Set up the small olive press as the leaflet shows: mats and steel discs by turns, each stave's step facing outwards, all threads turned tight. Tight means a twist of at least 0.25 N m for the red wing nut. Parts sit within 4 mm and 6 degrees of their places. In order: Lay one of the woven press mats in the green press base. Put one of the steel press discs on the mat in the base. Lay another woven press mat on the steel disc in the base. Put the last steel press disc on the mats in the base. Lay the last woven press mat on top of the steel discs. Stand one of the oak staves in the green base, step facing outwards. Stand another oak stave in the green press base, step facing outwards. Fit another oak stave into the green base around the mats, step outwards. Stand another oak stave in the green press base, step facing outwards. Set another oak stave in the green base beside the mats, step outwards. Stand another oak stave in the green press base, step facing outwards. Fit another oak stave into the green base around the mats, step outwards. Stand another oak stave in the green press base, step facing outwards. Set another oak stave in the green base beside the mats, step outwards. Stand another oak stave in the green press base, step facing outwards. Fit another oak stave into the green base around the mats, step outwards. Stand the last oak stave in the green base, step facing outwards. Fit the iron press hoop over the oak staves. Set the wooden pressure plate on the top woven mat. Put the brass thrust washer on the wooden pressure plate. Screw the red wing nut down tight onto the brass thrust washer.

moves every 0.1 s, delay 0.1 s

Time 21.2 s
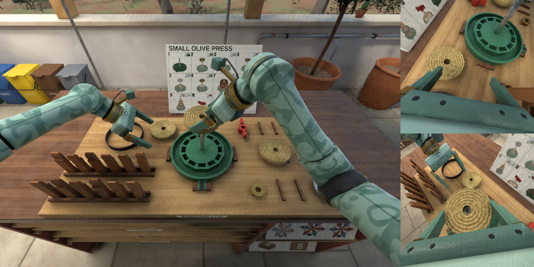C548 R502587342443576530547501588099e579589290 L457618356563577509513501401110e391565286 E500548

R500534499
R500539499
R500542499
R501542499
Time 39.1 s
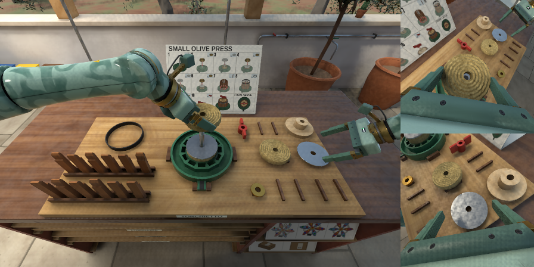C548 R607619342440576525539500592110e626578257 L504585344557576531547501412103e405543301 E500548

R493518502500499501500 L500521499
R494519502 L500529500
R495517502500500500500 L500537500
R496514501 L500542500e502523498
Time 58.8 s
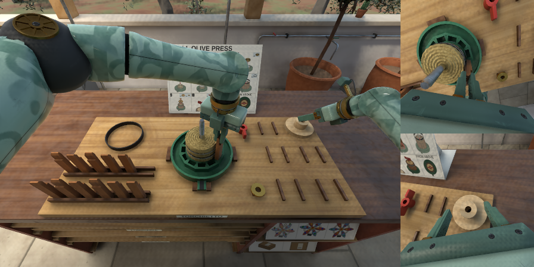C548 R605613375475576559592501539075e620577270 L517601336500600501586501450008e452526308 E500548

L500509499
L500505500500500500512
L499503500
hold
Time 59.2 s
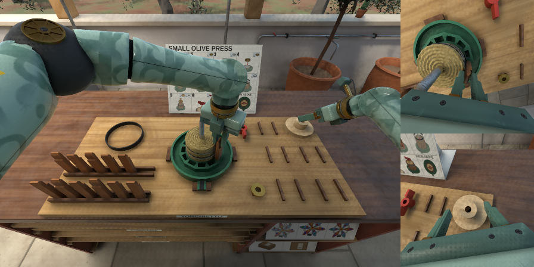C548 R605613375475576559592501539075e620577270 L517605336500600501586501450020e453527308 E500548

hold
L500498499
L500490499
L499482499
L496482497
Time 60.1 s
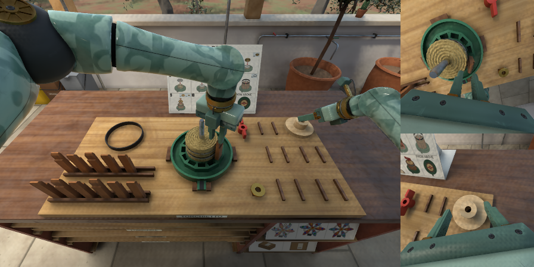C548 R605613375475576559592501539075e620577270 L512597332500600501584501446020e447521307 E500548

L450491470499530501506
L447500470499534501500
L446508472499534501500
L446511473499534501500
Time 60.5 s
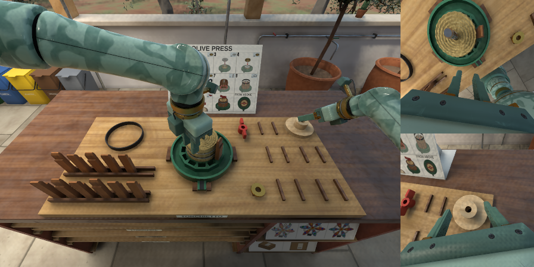C548 R605613375475576559592501539075e620577270 L493593321500600502557501418026e425519305 E500548

L447509473499533500500
L450507474499529500500
L454507476500524501500
L463506480500515501500
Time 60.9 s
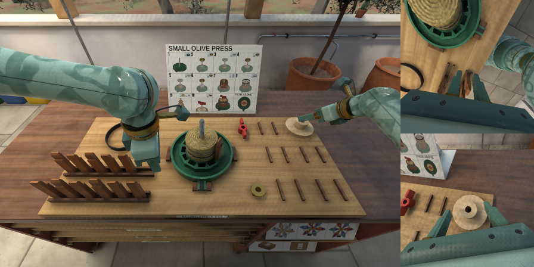C548 R606613375475576559592501539075e620577270 L471597310501600501514501401026e402525297 E500548

L472505485499507501500
L480504490
L487503493
L493502496
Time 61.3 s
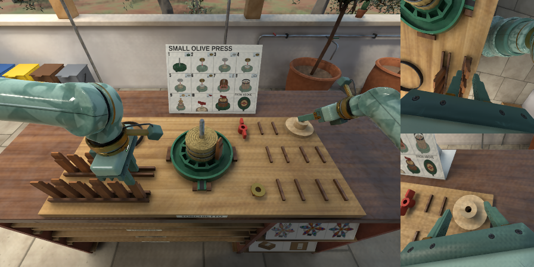C548 R606613375475576559592501539075e620577270 L459599304500600501500501400026e389528289 E500548

L497501498
hold
hold
L500508500
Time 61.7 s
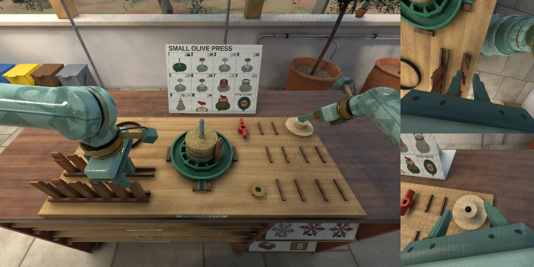C548 R605613375475576559592501539075e620577270 L457600303499600500500500400026e388529287 E500548

L499516500501500500500
L499519500
L499517499
L500511499
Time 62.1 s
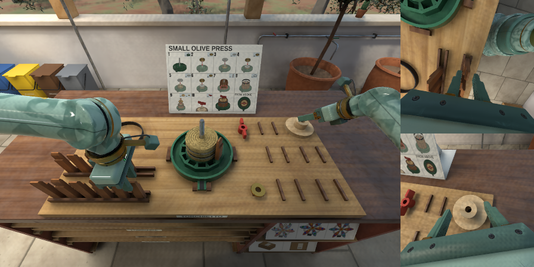C548 R605613375475576559592501539075e620577270 L456605303499600501500501400026e388532288 E500548

L500505499500500500474
L500502500
hold
hold
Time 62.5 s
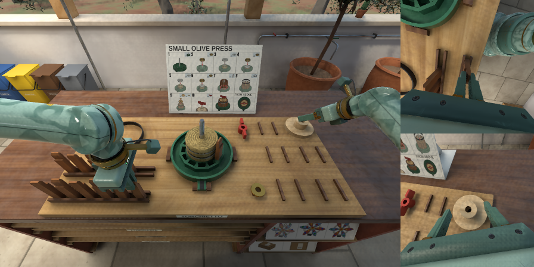C548 R605613375475576559592500539075e620577270 L456608303499600501500501400008e388534288 E500548

L500498500
L500489499
L501480500
L506480501
L513485503500501500500
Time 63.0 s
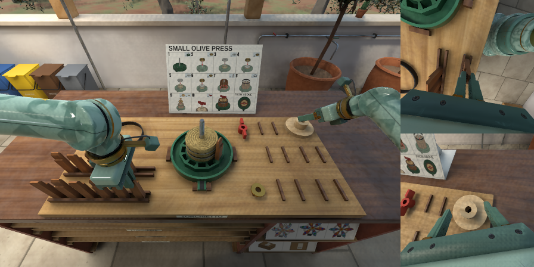C548 R605613375475576559592501539075e620577270 L457604303499600501500501400008e388532288 E500548

L528486507500508500500
L543484512500516500500
L553482514500526500500
L557483515500533499500
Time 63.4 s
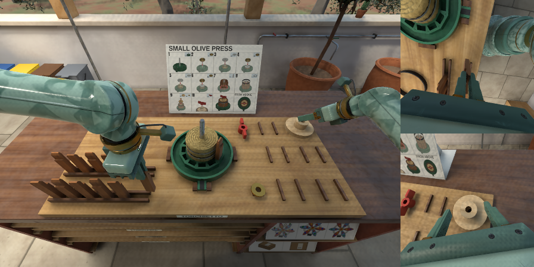C548 R606613375475576559592500539075e620577270 L468598306499600501488501401008e399527295 E500548

L558486517500537499500
L558488519500539499500
L558490520500539499500
L558491521501539499500
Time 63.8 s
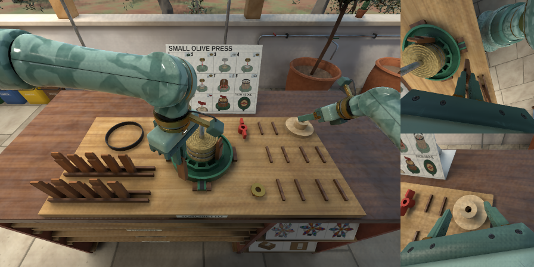C548 R605613375475576559592500539075e620577270 L492592313499600500441500420008e421527306 E500548

L557492524501538499500
L555493528501538499500
L545496535501536498500
L533499541501532498500
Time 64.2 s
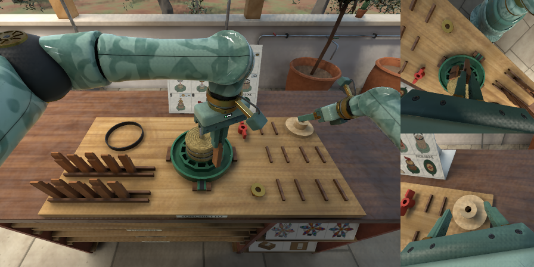C548 R605613375475576559592500539075e620577270 L516588323499600500407499463008e445532309 E500548

L514505542501523499500
L498512538502514500500
L487517527502507500500
L483519515
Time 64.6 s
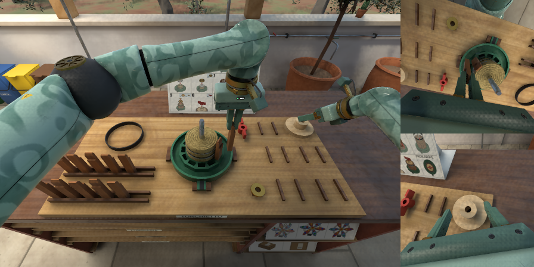C548 R605613375475576559592501539075e620577270 L524589337499600499400499496008e459540308 E500548

L486517507
L492512502
L497506501
L499503500
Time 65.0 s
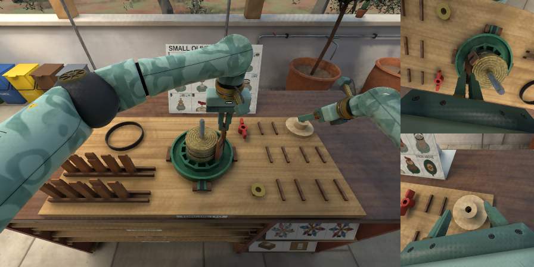C548 R606613375475576559592501539075e620577270 L519597343499600501400499500008e456544308 E500548

hold
hold
hold
L499501500
L498502501
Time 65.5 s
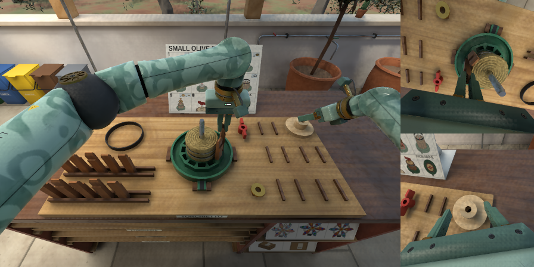C548 R605613375475576559592501539075e620577270 L519598343499600501400499500008e456545308 E500548

L498503501
L498504500
L499504499
L500503499
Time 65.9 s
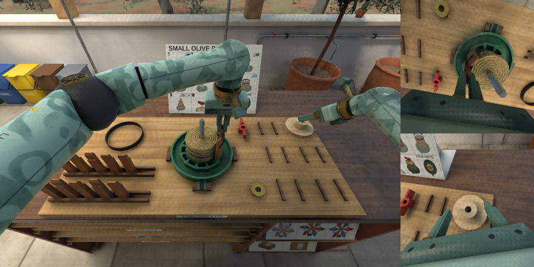C548 R605613375475576559592501539075e620577270 L518599344499600501400499500008e455546308 E500548

L500503500
L500504500
L500503499
L500501499
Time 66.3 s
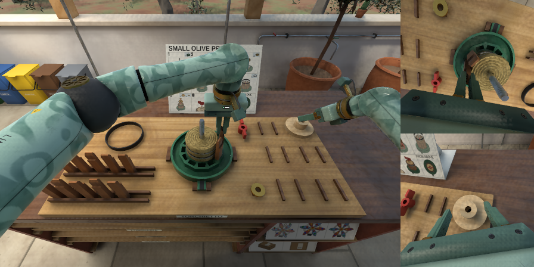C548 R605613375475576559592501539075e620577270 L518601344499600501400499500008e455547308 E500548

hold
hold
L500505499
L500510499
L499509500
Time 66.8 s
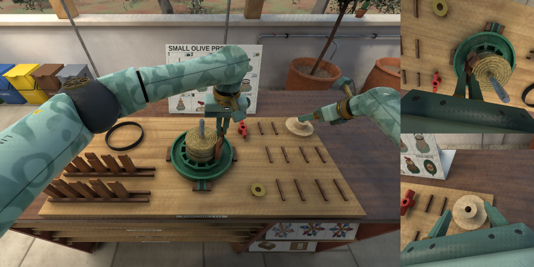C548 R605613375475576559592501539075e620577270 L518602344499600501400499500008e455548308 E500548

L499506500500500500512
hold
hold
hold
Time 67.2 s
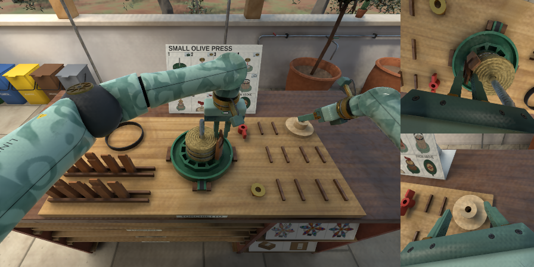C548 R605613375475576559592501539075e620577270 L518605344499600501400499500020e455550308 E500548

L500498499
L500490499
L499481499
L496479495500499500500
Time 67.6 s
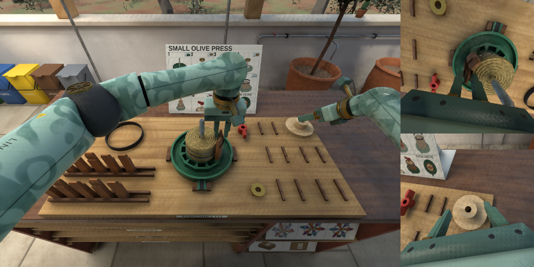C548 R605613375475576559592501539075e620577270 L518604344499600501400499500020e455549308 E500548

L491482488500497500500
L480482480500489500500
L468483475499480500500
L458490477499471500500
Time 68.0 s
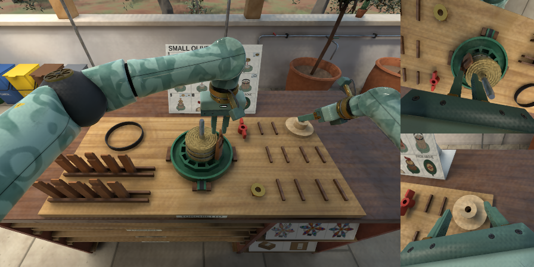C548 R605613375475576559592501539075e620577270 L514596339500600501400500493020e448543309 E500548

L452499482499465500506
L449505487499462500500e450485493
L447508490499461501500e450487489
L447508492499461501500
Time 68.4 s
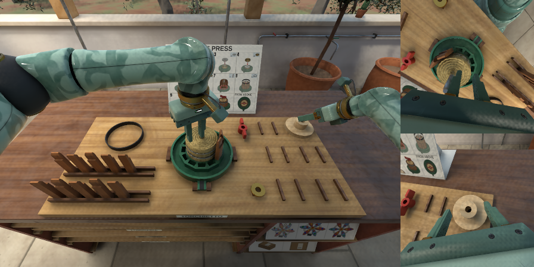C548 R605613375475576559592501539075e620577270 L496594332500600502414501449026e427537308 E500548

L448507492499462500500
L448505492499462500500
L447505492499462500500
L447504492499464501500
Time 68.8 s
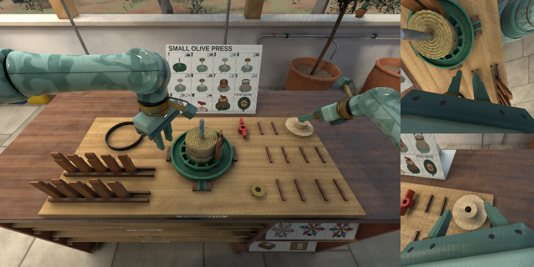C548 R605613375475576559592501539075e620577270 L474597328500600501454501411026e407534301 E500548

L448504492499468501500
L455504493499479500500
L462503494500489500500
L474503496
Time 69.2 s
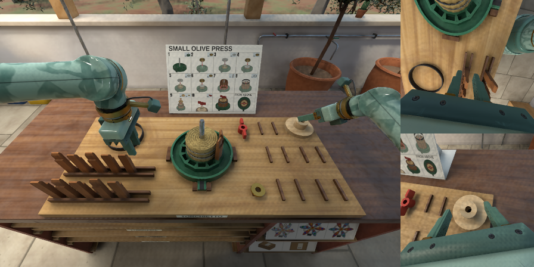C548 R605613375475576559592501539075e620577270 L455599326500600501495501400026e390533290 E500548

L483502497
L491501498
L495500499
hold
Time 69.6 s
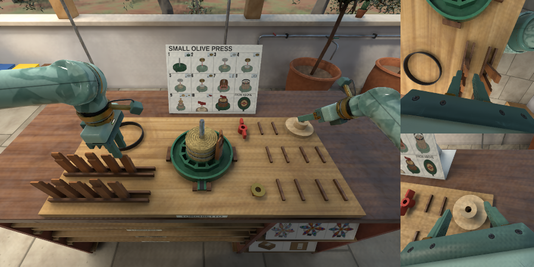C548 R605613375475576559592501539075e620577270 L444600324500600501500501400026e384534284 E500548

L500500500
hold
hold
L501508500
L501516500
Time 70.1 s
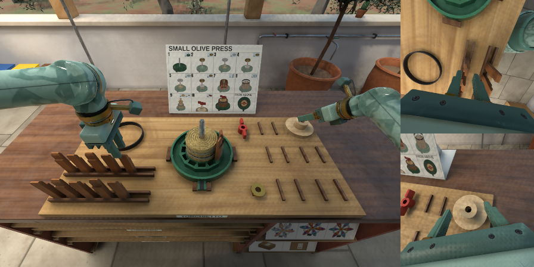C548 R605613375475576559592501539075e620577270 L444600324500600501500501400026e384534284 E500548

L501519500500500501500
L500516499
L500511499
L499505500500500500474
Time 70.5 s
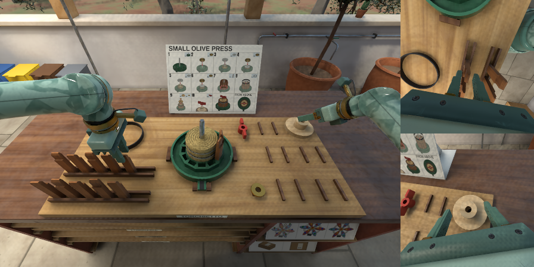C548 R605613375475576559592501539075e620577270 L445607324499600501500501400026e385538286 E500548

hold
hold
hold
L500498499
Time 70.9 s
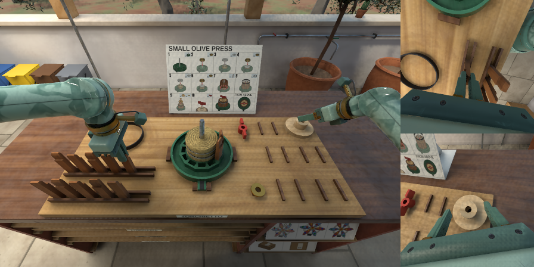C548 R605613375475576559592501539075e620577270 L444609325499600501500501400008e385539286 E500548

L500490499
L501481500
L503480501
L508483503
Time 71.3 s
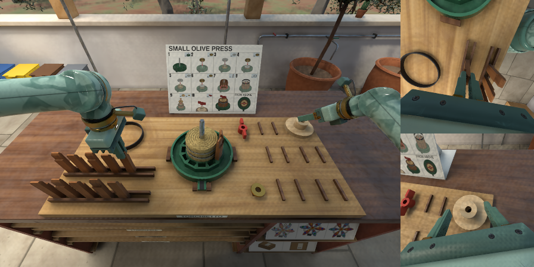C548 R606613375475576559592501539075e620577270 L444605324499600501500501400008e385537285 E500548

L520483510500503500500
L532478517500507500500
L542473521500513500500
L547471523500519500500
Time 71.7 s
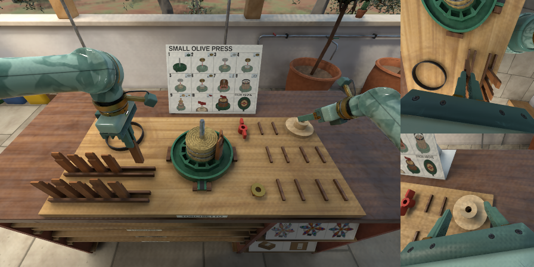C548 R606613375475576559592500539075e620577270 L455595330499600500493500400008e391532291 E500548

L548471524500523499500
L549473525501524499500
L550475525501524499500
L551478525501523499500
